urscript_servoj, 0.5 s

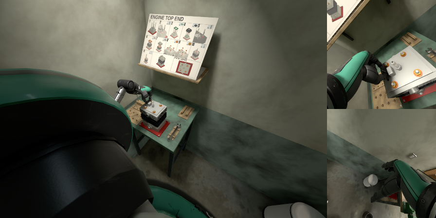R joints 25 69 24 112 74 -107 13, 378 -440 533, 0 0 -100, 100 0 0, 96, tips 15 -12 123, 21 106 124, 4 106 125, -13 107 122, -28 104 102. L joints -11 28 35 107 41 -69 -13, 397 511 203, 10 2 -99, -98 -16 -10, 4, tips 15 -32 124, 16 -59 125, 7 -43 68, -11 -42 60, -21 -40 55. Torso joints 444. Base. Head 43 45. Camera 60 55 680, 52 48 -71, 68 -73 0
servoj([0.4323, 1.2022, 0.4116, 1.9537, 1.2926, -1.8635, 0.2264]) # right
rq_move(0) # right
set_thumb([0.015, -0.012, 0.123]) # right
set_index([0.021, 0.106, 0.124]) # right
set_middle([0.004, 0.106, 0.125]) # right
set_ring([-0.013, 0.107, 0.122]) # right
set_little([-0.028, 0.104, 0.102]) # right
servoj([-0.1951, 0.4878, 0.6171, 1.8655, 0.7157, -1.2012, -0.2305]) # left
rq_move(244) # left
set_thumb([0.015, -0.032, 0.124]) # left
set_index([0.016, -0.059, 0.125]) # left
set_middle([0.007, -0.043, 0.068]) # left
set_ring([-0.011, -0.042, 0.060]) # left
set_little([-0.021, -0.040, 0.055]) # left
set_torso([0.444])
set_base([0.000, 0.000, 0.0000])
set_head([0.7509, 0.7844])

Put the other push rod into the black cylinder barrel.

servoj([-0.1906, 0.4990, 0.6244, 1.8823, 0.7204, -1.2251, -0.2177]) # left
rq_move(243) # left
set_thumb([0.015, -0.033, 0.124]) # left
set_index([0.016, -0.061, 0.125]) # left
set_middle([0.007, -0.044, 0.074]) # left
set_ring([-0.011, -0.042, 0.064]) # left
set_little([-0.021, -0.039, 0.058]) # left
set_base([0.000, 0.000, -0.0001])
